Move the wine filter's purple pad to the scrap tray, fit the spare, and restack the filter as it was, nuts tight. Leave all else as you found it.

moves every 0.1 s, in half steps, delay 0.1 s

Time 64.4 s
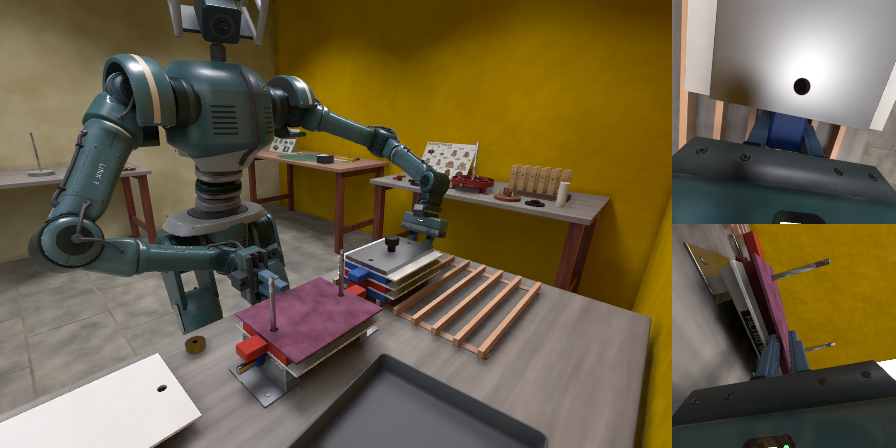C519 R480582386572500431500400500014e392553375 L557596453482597482430500572032e541522530

hold
R500502500500500500486
hold
hold
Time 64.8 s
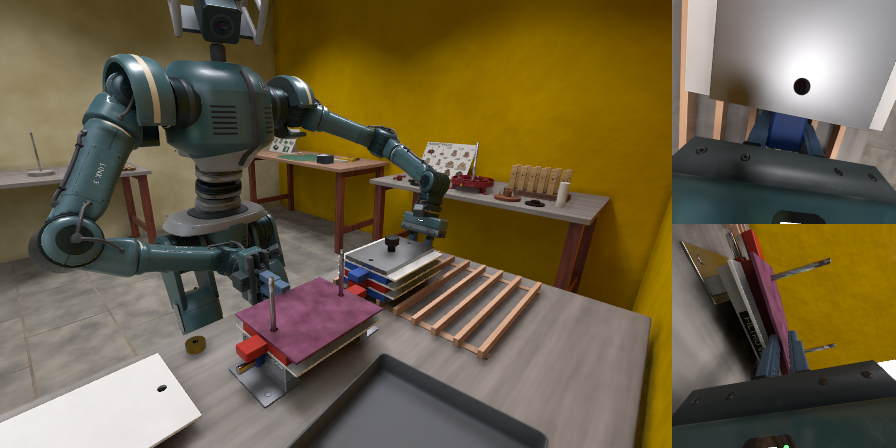C519 R480582386572500431500400500005e392553375 L557596453482597482430500572032e541522530

hold
hold
hold
R503486499
R503470499
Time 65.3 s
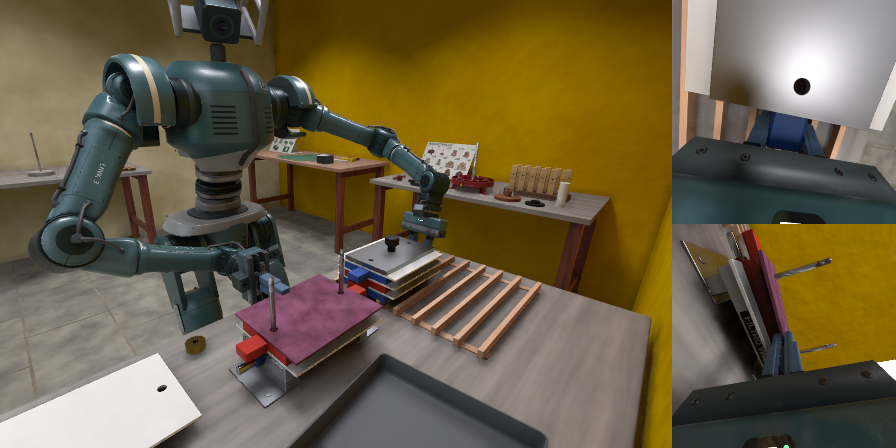C519 R480582386572500431500400500004e392553375 L557596453482597482430500572032e541522530

R501454498e499486484
R501442498e501482480
R501438498
R501438498
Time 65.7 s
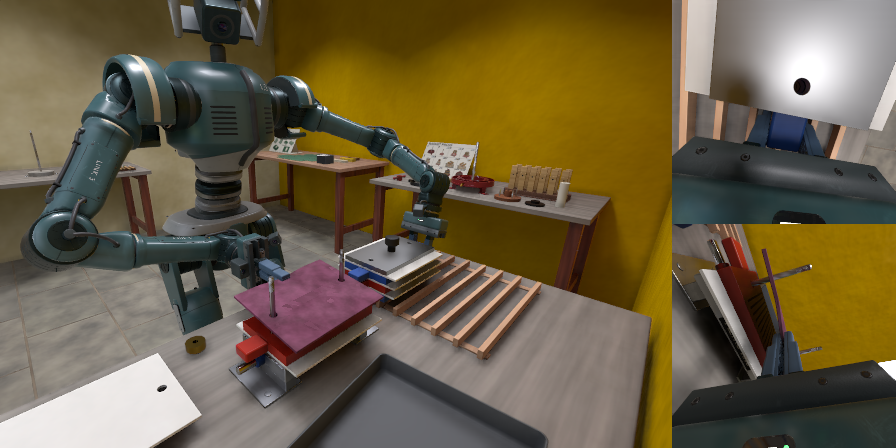C519 R480572386572500431500400500004e392550372 L557596453482597482430500572032e541522530

R501438498
R501440498
R501450498
R501466498e507488490
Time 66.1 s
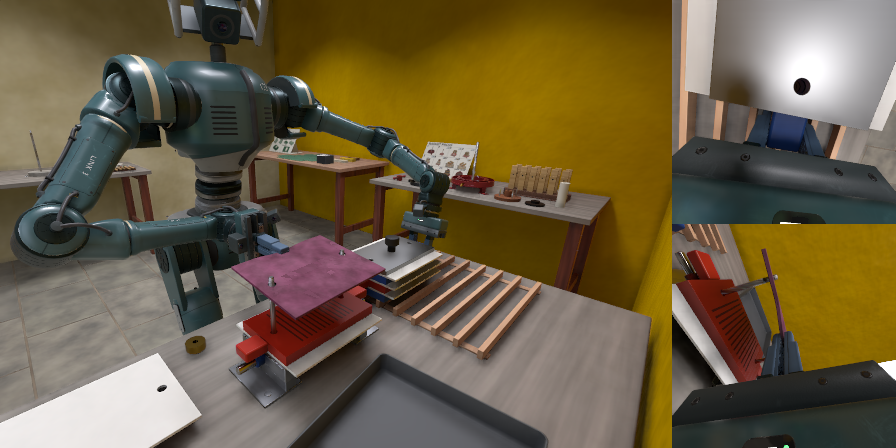C519 R480559386572500431500400500004e391547369 L557596453482597482430500572032e541522530

R502482501500500500500
hold
hold
R501502498
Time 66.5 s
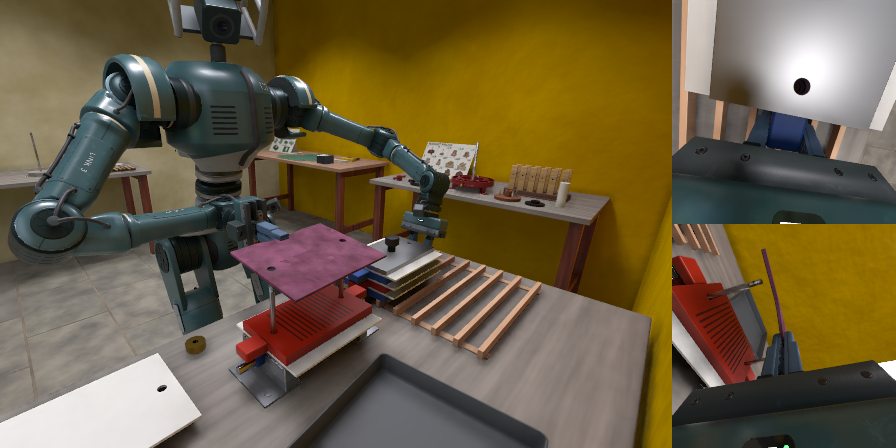C519 R480554386572500431500400500004e392545368 L557596453482597482430500572032e541522530

R499500497
R497492489501500503500
R495480479503500506500
R493466461509498509500
R496458444513498514500
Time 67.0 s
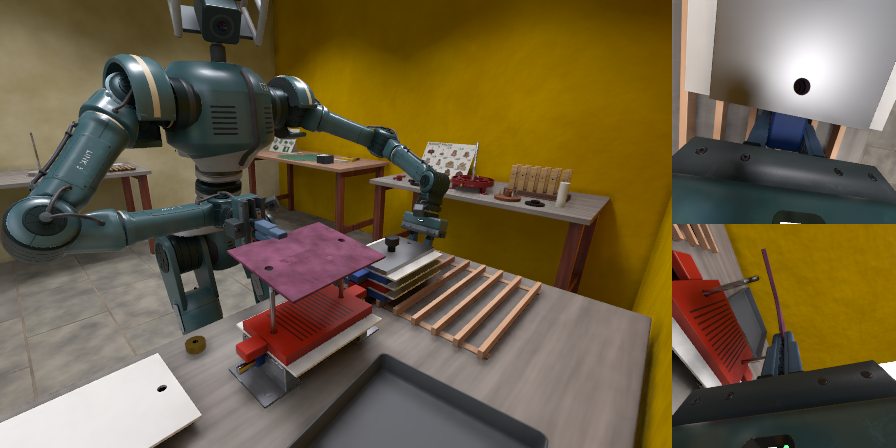C519 R479552384572503430502400498004e390543366 L557596453482597482430500572032e541522530

R507462425517498520500
R522472410518498521500
R542492407518498521500
R558514411518498521500e511454479
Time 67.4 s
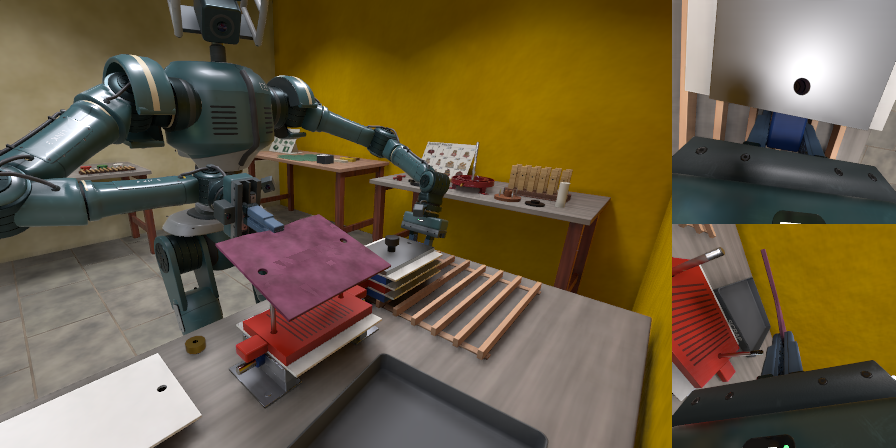C519 R481544368571521433515402486004e383528359 L557596453482597482430500572032e541522530

R567532418518498518500
R572542422516498517500
R574548423516498517500
R574548423514498516500
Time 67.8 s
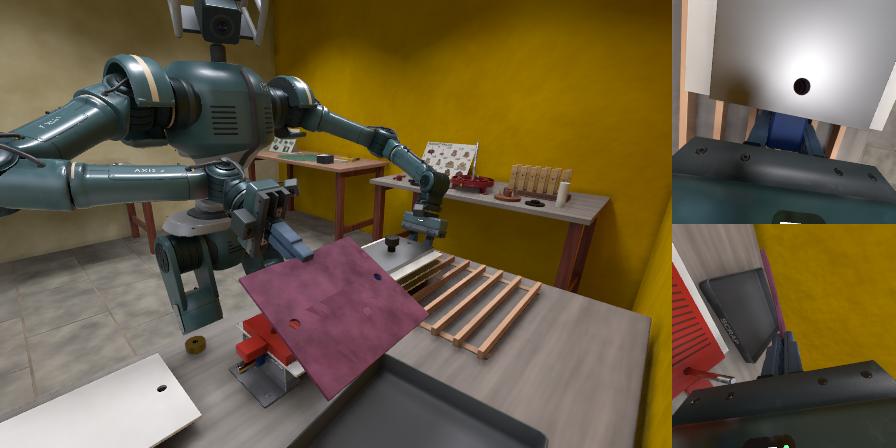C519 R494549349568539438529408474004e388522355 L557596453482597482430500572032e541522530

R575548426514498516500
R573548430514498516500
R564542438512498515500e569490502
R554536449511498513500
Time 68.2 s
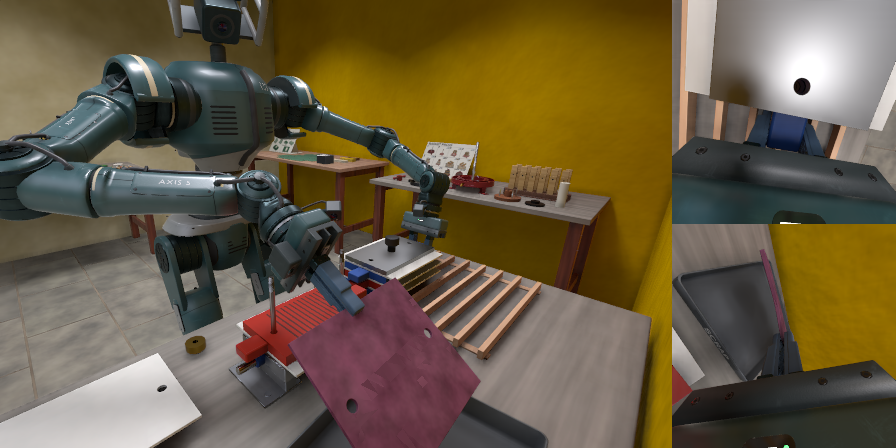C519 R510558332563553444539415465004e401522355 L557596453482597482430500572032e541522530

R539528464507498508500
R525522477503498506500
R513512489
R504506497501500503500
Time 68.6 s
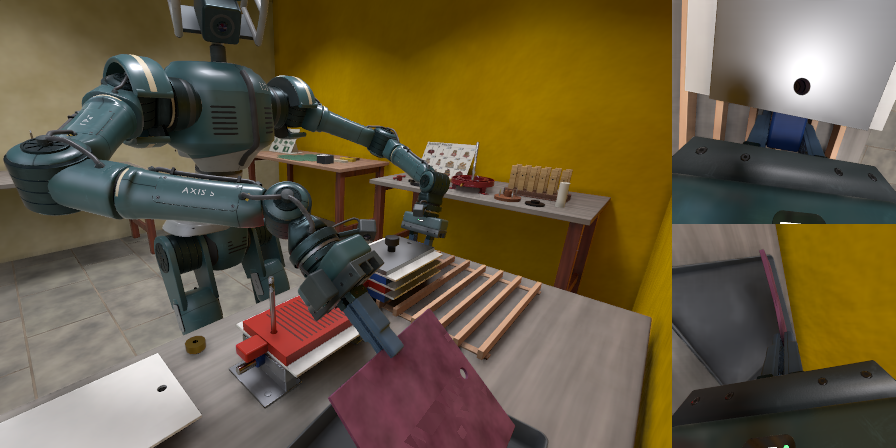C519 R519563323560561448546420460004e412521356 L557596453482597482430500572032e541522530

hold
hold
hold
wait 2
R501504498
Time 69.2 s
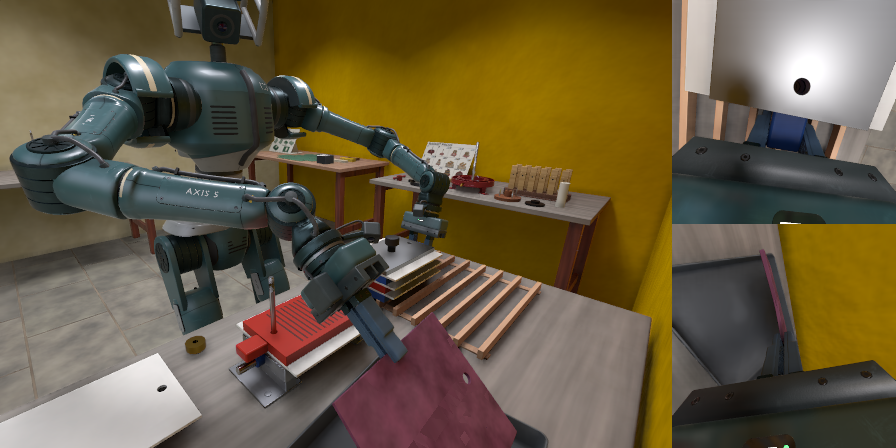C519 R520564323560561448546421460004e412521356 L557596453482597482430500572032e541522530

hold
hold
R502500501
hold
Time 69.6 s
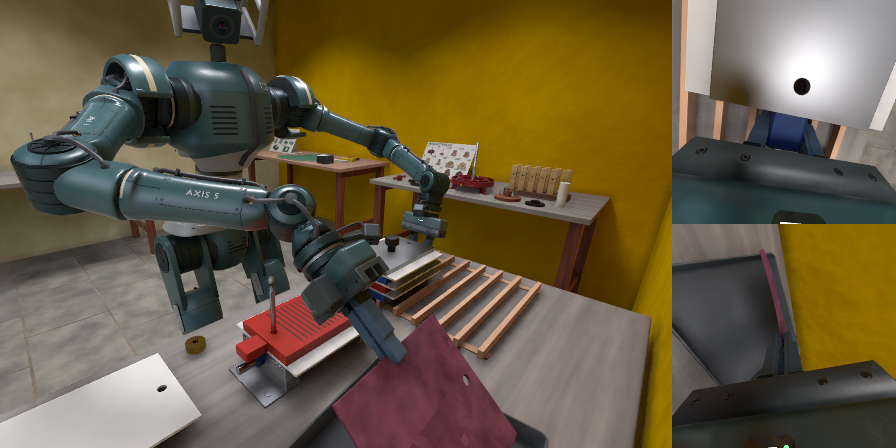C519 R520564323559561448546421460004e412521356 L557596453482597482430500572032e541522530

R503506499
R501518498
R504532497
R505544494
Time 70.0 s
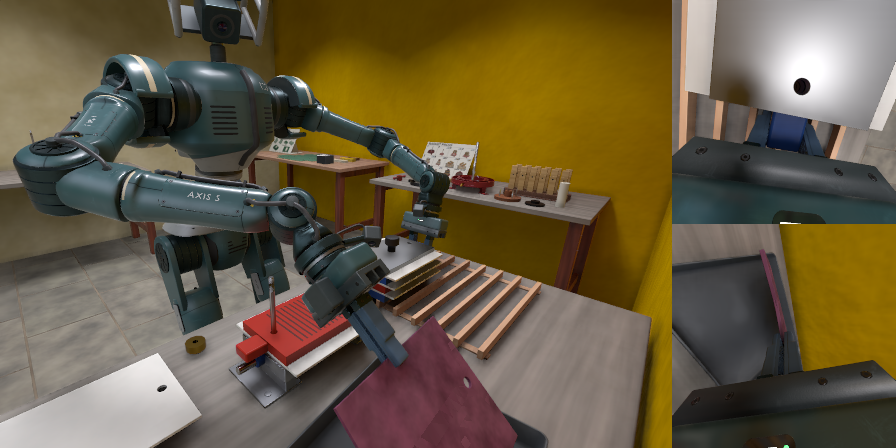C519 R520566323560561448546421460004e413522357 L557596453482597482430500572032e541522530

R506544497
R504536497
R504524497500500500517
R501516498
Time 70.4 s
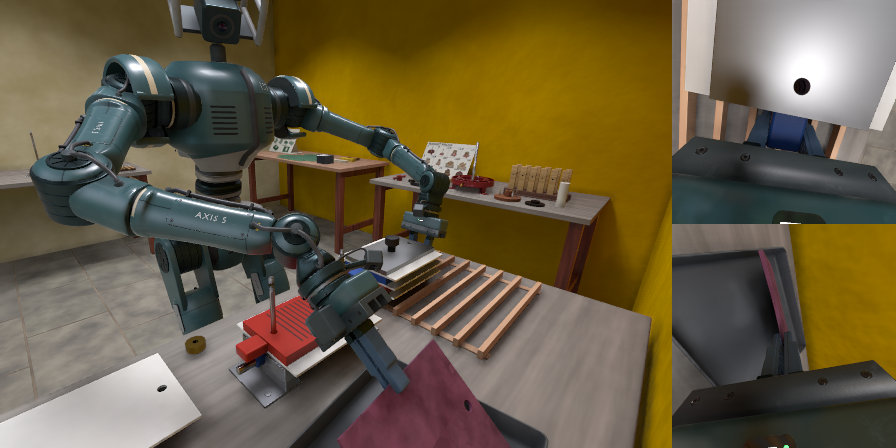C519 R521574322560561448546421460004e415526359 L557596453482597482430500572032e541522530

R496516503503500504500
R491526509510500512500
R486540513516500517500
R483548516518500521500
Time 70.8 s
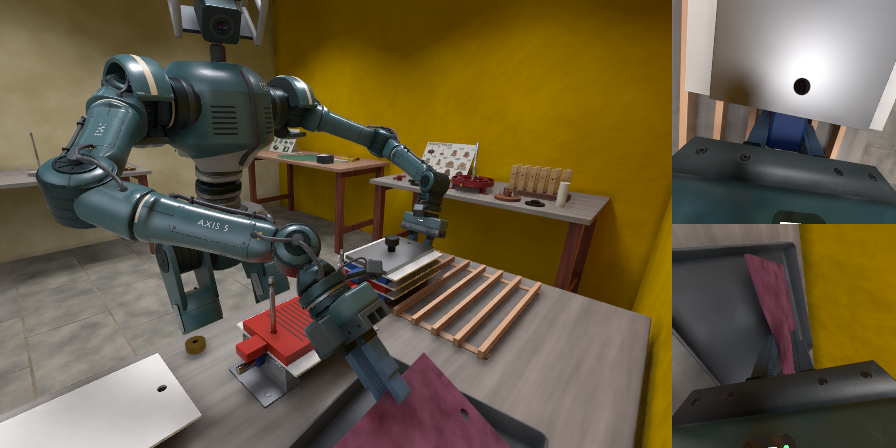C519 R520579323557565450549424457021e416526359 L557596453482597482430500572032e541522530

R482554518520500522500
R485552515518498521500
R488550510515498519500
R491542509512500515500
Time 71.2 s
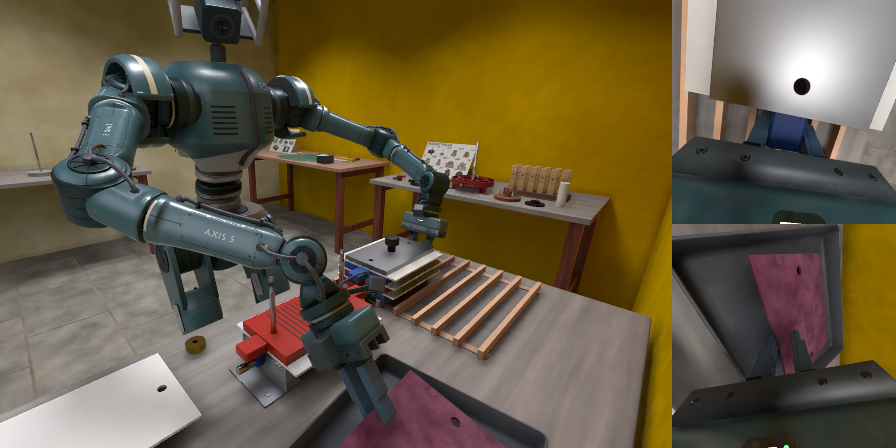C519 R517590326546579460560439448021e420527361 L557596453482597482430500572032e541522530

R495530506511500510500
R497512501504500505500
R500502500
hold
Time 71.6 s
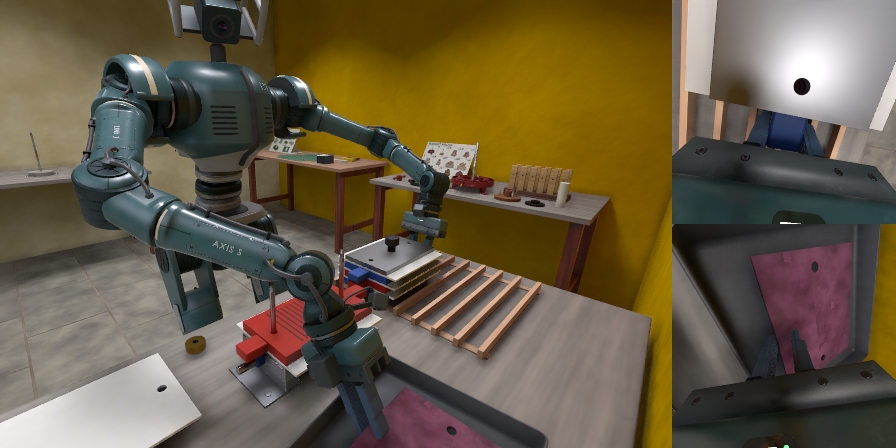C519 R515596327540585466564448444021e423528363 L557596453482597482430500572032e541522530

hold
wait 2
R501498498
hold
hold
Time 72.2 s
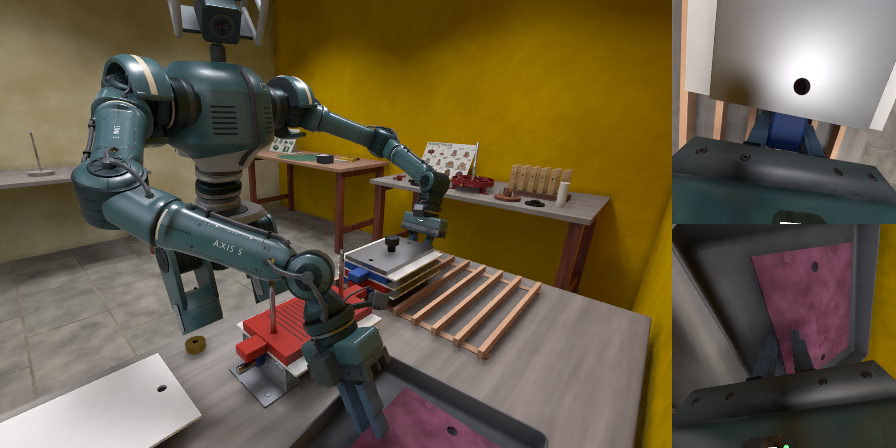C519 R515596327540585466564448444021e423528363 L557596453482597482430500572032e541522530

hold
R495488504
R488472510e480482483
R482458513e471474478
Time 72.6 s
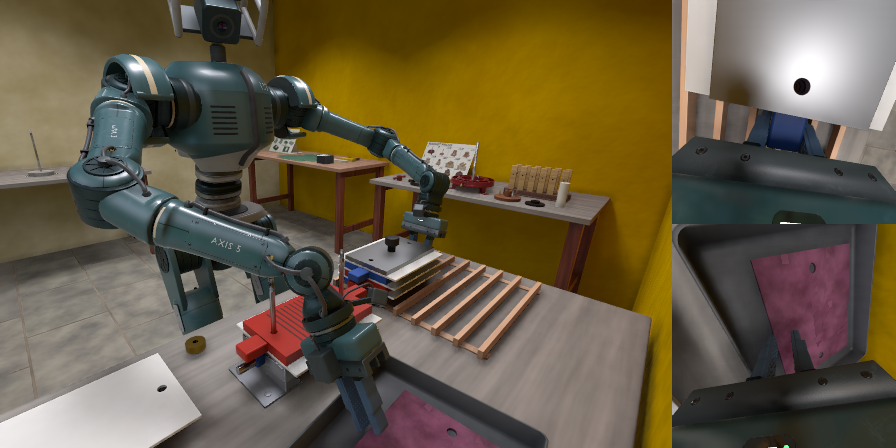C519 R515594328540585466564447444021e423527362 L557596453482597482430500572032e541522530

R480448517498500499494
R481432515496500498500
R485418512496502495500
R488402510493502492500
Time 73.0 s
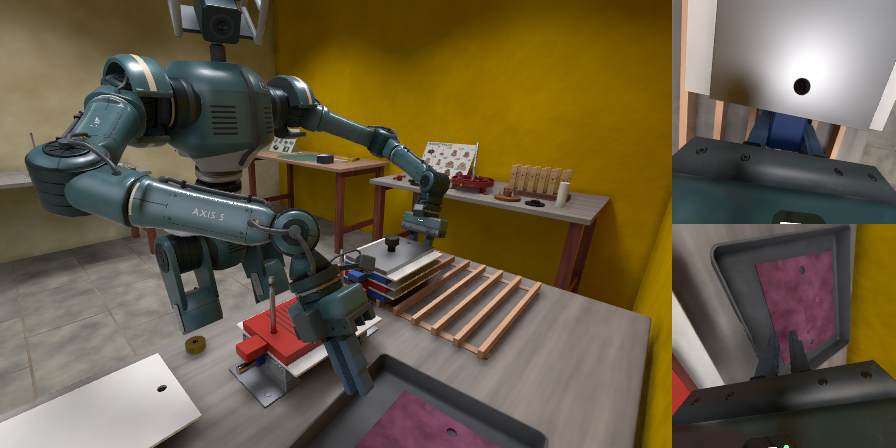C519 R510578331541583463563445445015e413520356 L557596453482597482430500572032e541522530

R488392510491500491500
R479388510489500490500
R466398509487502486500
R436442510484502483500e413478489
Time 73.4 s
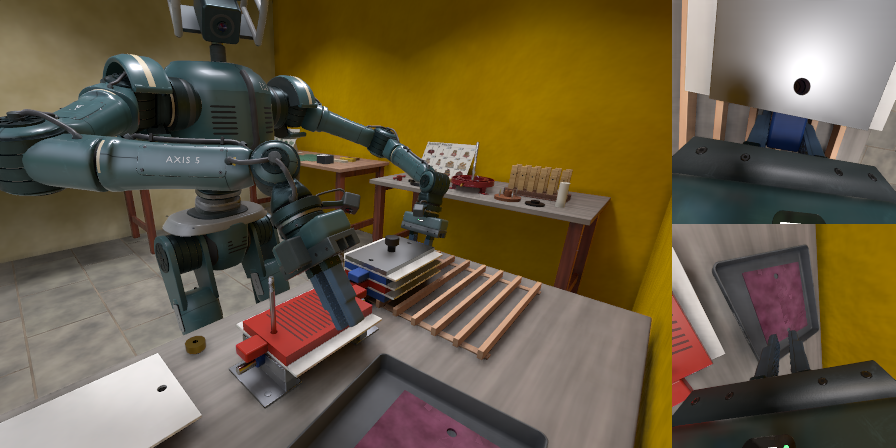C519 R506557334547578458558437449015e407514353 L557596453482597482430500572032e541522530

R410488509482502482500
R396518509483502480500
R393528510482502479500
R393530510481502481500
